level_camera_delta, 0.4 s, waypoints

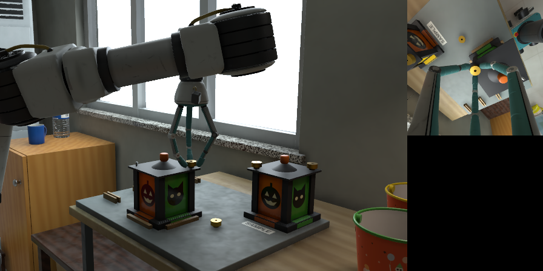R -29 260 1048, 0 100 0, -93 0 36, 27, tips 0 -20 199, 18 9 199, -17 10 199. Base. Camera 1224, 0 18 98, 100 -1 0

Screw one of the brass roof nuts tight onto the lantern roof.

R499500500500369500504t500499500i501502500m498501500 B500500500
